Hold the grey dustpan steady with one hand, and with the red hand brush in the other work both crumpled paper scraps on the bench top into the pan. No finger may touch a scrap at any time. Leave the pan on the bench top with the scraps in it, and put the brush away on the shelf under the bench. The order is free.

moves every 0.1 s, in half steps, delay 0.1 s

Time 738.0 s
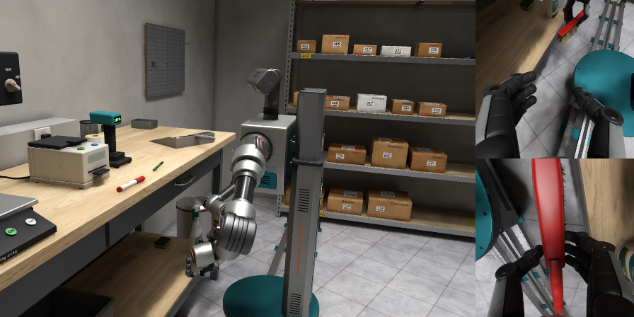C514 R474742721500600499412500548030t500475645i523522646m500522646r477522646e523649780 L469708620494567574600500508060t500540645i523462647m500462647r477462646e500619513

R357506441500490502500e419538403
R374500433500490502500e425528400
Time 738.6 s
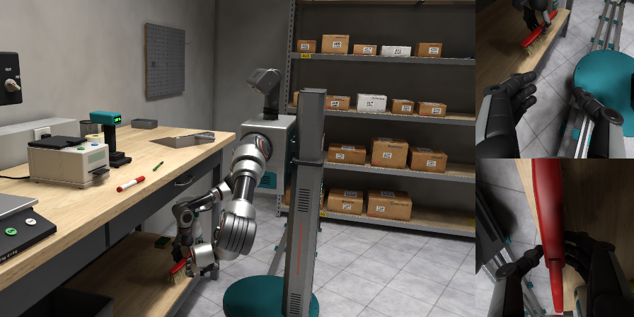C514 R440742701501600499408501539030t500475645i523522646m500522646r477522646e502656753 L469708620494567574600500508060t500540645i523462647m500462647r477462646e500619513

R467490453501494504500e475500454
R480492469498496502500e485500472
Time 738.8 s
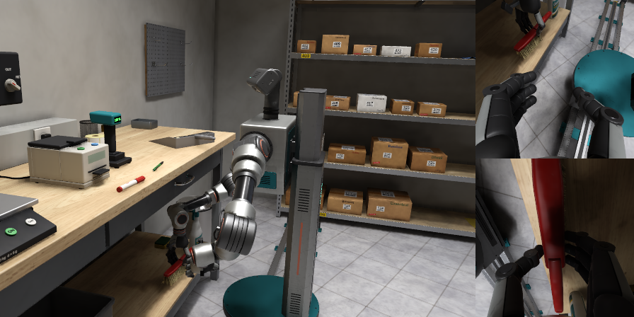C514 R435741693500600499407500536030t500475645i523522646m500522646r477522646e497656743 L469708620494567574600500508060t500540645i523462647m500462647r477462646e500619513

hold
hold
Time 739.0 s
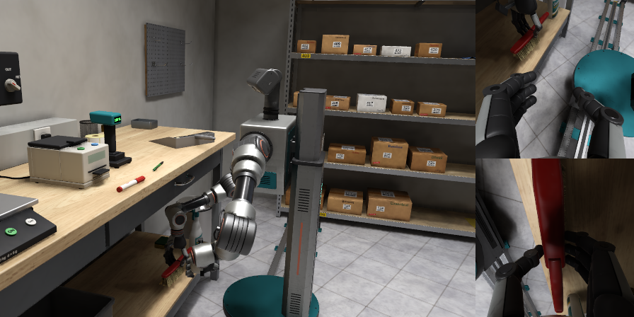C514 R434740692500600499406500535030t500475645i523522646m500522646r477522646e496656742 L469708620494567574600500508060t500540645i523462647m500462647r477462646e500619513

hold
hold
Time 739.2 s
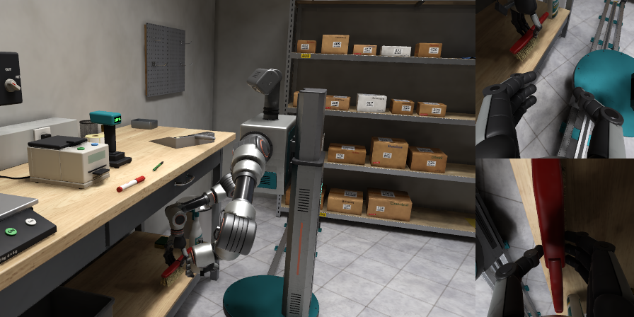C514 R434740692500600499406500535030t500475645i523522646m500522646r477522646e496656742 L469708620494567574600500508060t500540645i523462647m500462647r477462646e500619513

R500512498e491496497
R500524498e485492497
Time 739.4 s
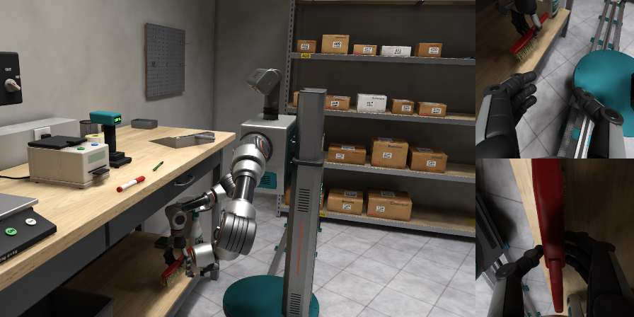C514 R434741691500600499406500535030t500475645i523522646m500522646r477522646e496656741 L469708620494567574600500508060t500540645i523462647m500462647r477462646e500619513

R500528500
R500528502502500500500
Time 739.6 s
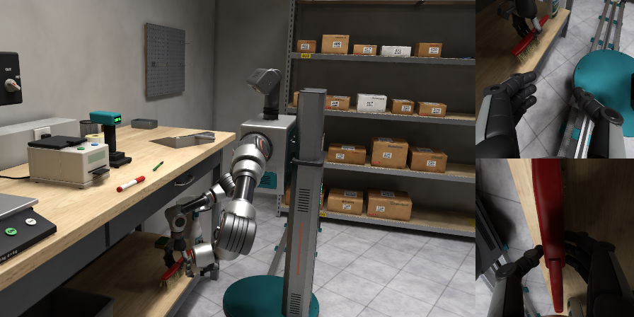C514 R434745691500600499406500535030t500475645i523522646m500522646r477522646e495655741 L469708620494567574600500508060t500540645i523462647m500462647r477462646e500619513

R502526502
R500522500e492496491
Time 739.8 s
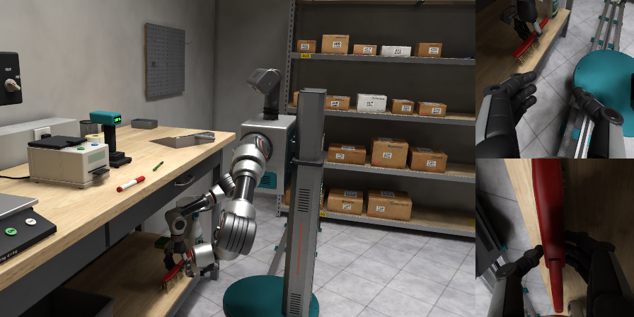C514 R434748692500600500406500535030t500475645i523522646m500522646r477522646e494655739 L469708620494567574600500508060t500540645i523462647m500462647r477462646e500619513

R500512500
R500502500
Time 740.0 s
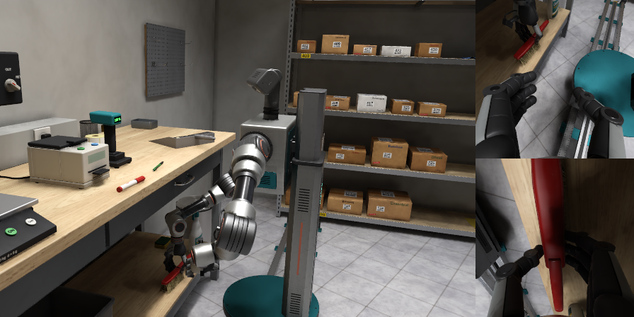C514 R433749691500600500406500535030t500475645i523522646m500522646r477522646e493655738 L469708620494567574600500508060t500540645i523462647m500462647r477462646e500619513

hold
hold
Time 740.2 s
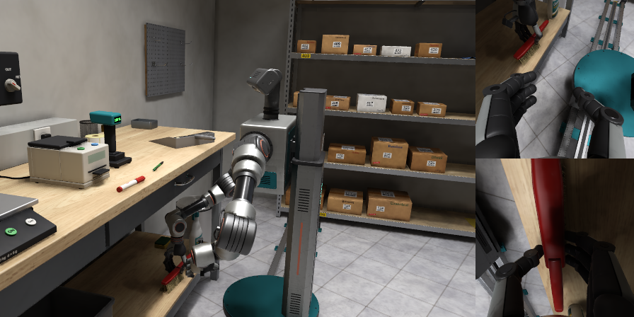C514 R434749691500600499406500535030t500475645i523522646m500522646r477522646e493655738 L469708620494567574600500508060t500540645i523462647m500462647r477462646e500619513

R500504502t500526490i500485495m500486496r500487497
Rt500509498i500495499m500495499r500495499
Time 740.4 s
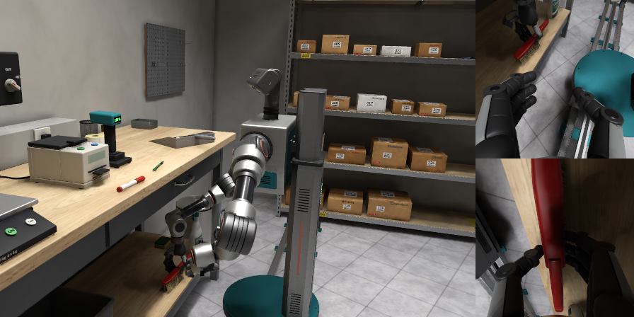C514 R434749691500600499406500535030t500475645i523522646m500522646r477522646e493655738 L469708620494567574600500508060t500540645i523462647m500462647r477462646e500619513

Rt500499500i500501500m500501500r500501500
Rt500499500i500501500m500501500
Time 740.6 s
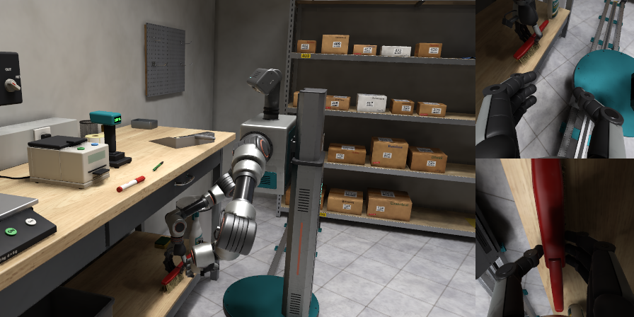C514 R434749691500600499406500535032t500474645i523523646m500523646r477523646e493655738 L469708620494567574600500508060t500540645i523462647m500462647r477462646e500619513

Rt500498500i500501500m500501500r500501500
Rt500498500i500502500m500502500r500502500
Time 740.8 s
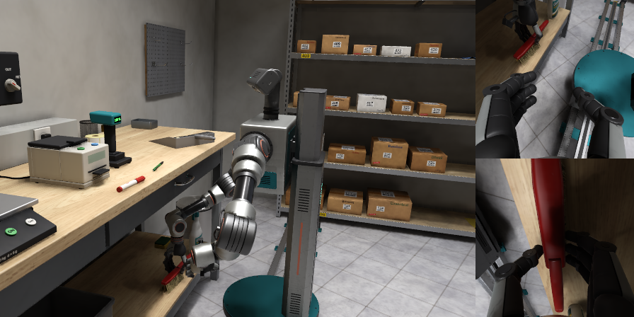C514 R434750692500600499406500535034t500472645i523524646m500524646r477524646e493655738 L469708620494567574600500508060t500540645i523462647m500462647r477462646e500619513

Rt500495500i500505500m500506500r500506500
Rt500493500i500507500m500507500r500508500
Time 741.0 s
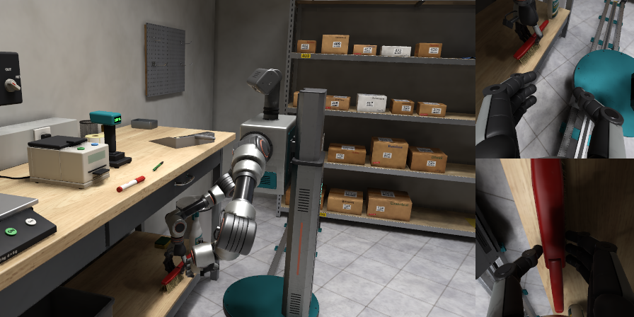C514 R434750692500600500406500535038t500471645i523526646m500526646r477526646e493655738 L469708620494567574600500508060t500540645i523462647m500462647r477462646e500619513

Rt500495499r500505500
hold
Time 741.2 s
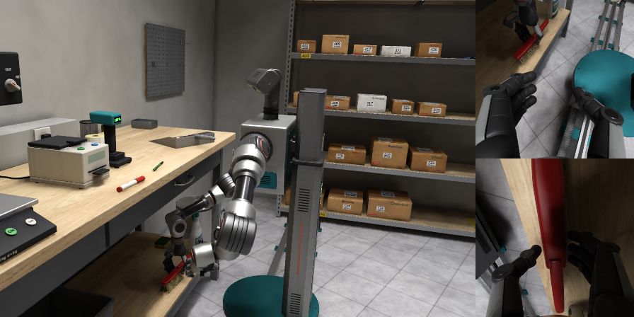C514 R434750692500600500406500535046t500467645i523531647m500531647r477531646e493655738 L469708620494567574600500508060t500540645i523462647m500462647r477462646e500619513

R500496500t500499500r500501500
R500474500
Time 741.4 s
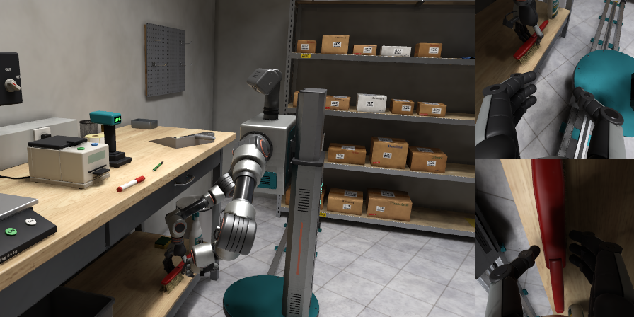C514 R434750692500600499406500535048t500466645i523532647m500532647r477531646e493655738 L469708620494567574600500508060t500540645i523462647m500462647r477462646e500619513

R504452499
R526444495
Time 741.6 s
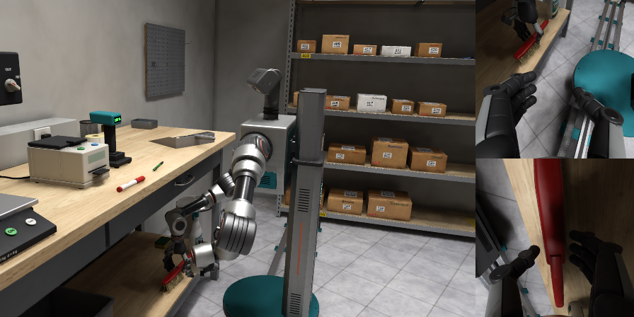C514 R434744692499600500406500535048t500466645i523532647m500532647r477532646e494654742 L469708620494567574600500508060t500540645i523462647m500462647r477462646e500619513

R553448492
R579468488
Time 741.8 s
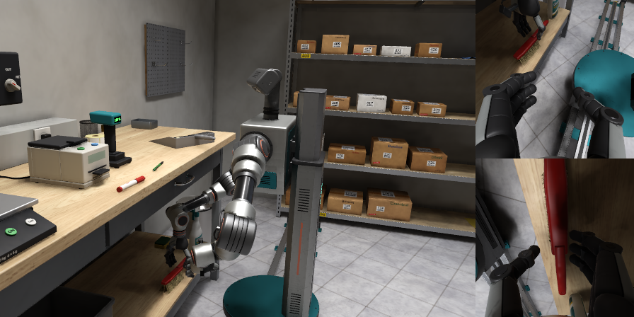C514 R440738691499600500406499535048t500466645i523532647m500532647r477532646e497655747 L469708620494567574600500508060t500540645i523462647m500462647r477462646e500619513

R593488487e555520535
R599496486e558522528
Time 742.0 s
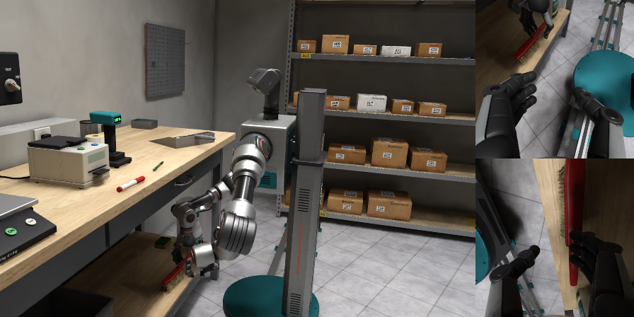C514 R447737690499600500406499535048t500466645i523532647m500532647r477532646e499656750 L469708620494567574600500508060t500540645i523462647m500462647r477462646e500619513

R593496485e551516525
R575498488e540512517
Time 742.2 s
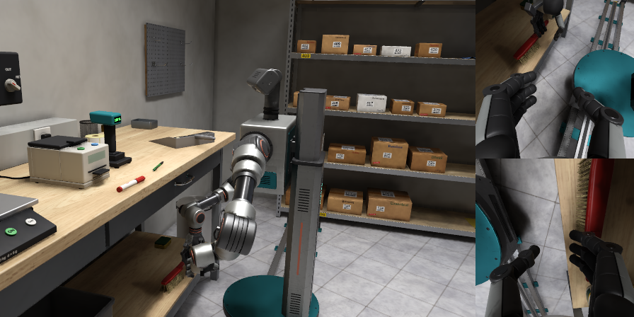C514 R460736688499600499406499535048t500466645i523532647m500532647r477532646e509659755 L469708620494567574600500508060t500540645i523462647m500462647r477462646e500619513

R553500492
R526500495
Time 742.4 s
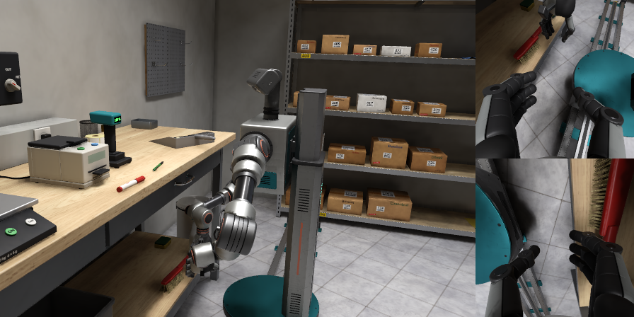C514 R467736687499600500406499535048t500466645i523532647m500532647r477532646e512660756 L469708620494567574600500508060t500540645i523462647m500462647r477462646e500619513

R508500499
hold
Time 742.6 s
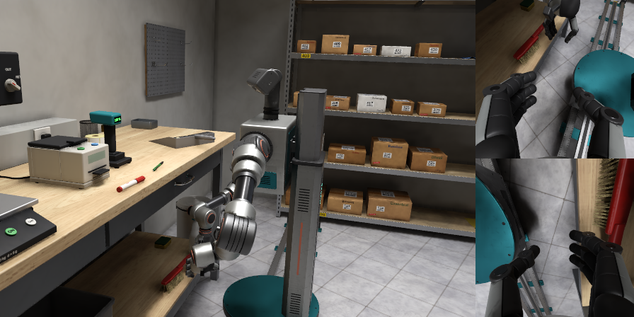C514 R467736687499600500406500535048t500466645i523532647m500532647r477532646e512660756 L469708620494567574600500508060t500540645i523462647m500462647r477462646e500619513

hold
hold
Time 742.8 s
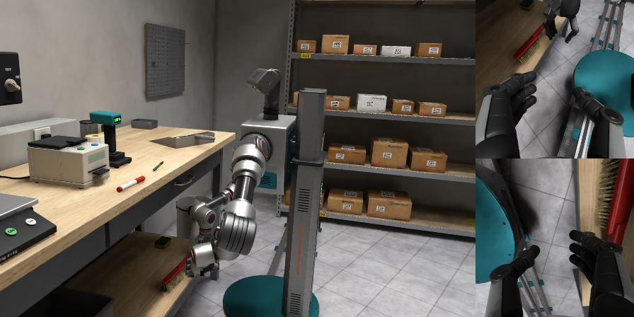C514 R468736687500600500406500535048t500466645i523532647m500532647r477532646e512660756 L469708620494567574600500508060t500540645i523462647m500462647r477462646e500619513

hold
hold
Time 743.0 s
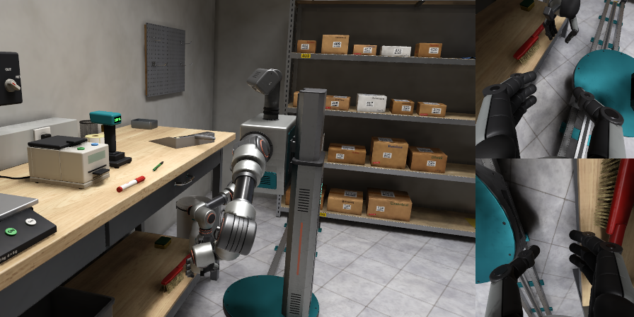C514 R468736687500600500406500535048t500466645i523532647m500532647r477532646e512660756 L469708620494567574600500508060t500540645i523462647m500462647r477462646e500619513

hold
hold
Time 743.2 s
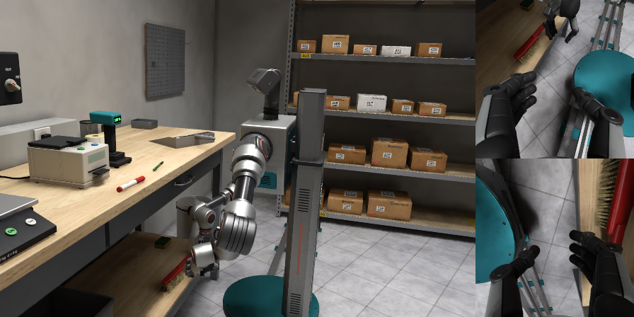C514 R468736687500600500406500535048t500466645i523532647m500532647r477532646e512660756 L469708620494567574600500508060t500540645i523462647m500462647r477462646e500619513

hold
hold
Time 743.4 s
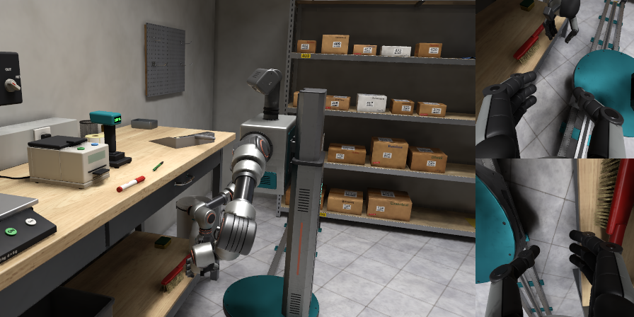C514 R468736687500600500406500535048t500466645i523532647m500532647r477532646e512660756 L469708620494567574600500508060t500540645i523462647m500462647r477462646e500619513

done
